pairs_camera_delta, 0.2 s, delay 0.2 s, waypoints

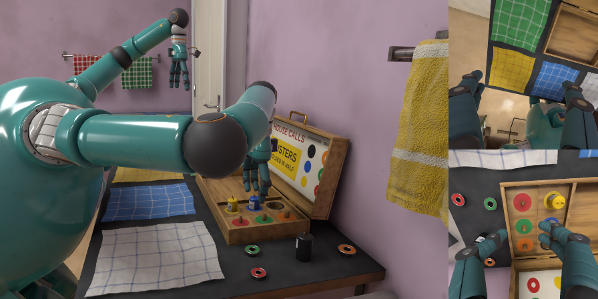R 81 104 775, -1 96 29, -25 -28 93, 50, tips 0 -35 145, 12 33 147, -12 33 146. L -166 -241 1170, -2 97 25, 45 23 -86, 126, tips 0 75 145, 12 -74 147, -12 -74 147. Base. Camera 413, 2 -97 -25

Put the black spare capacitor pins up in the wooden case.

R: position x=+40 y=+11 z=-44 rotation rx=+0.6 ry=+0.1 rz=-0.1 grip=-1 thumb thumb_x=+0 thumb_y=+1 thumb_z=+1 index index_x=+0 index_y=+0 index_z=+0 middle middle_x=+0 middle_y=+0 middle_z=+1 | L: position x=+0 y=+0 z=+0 | base forward=+0 left=+0 turn_left=+0.0
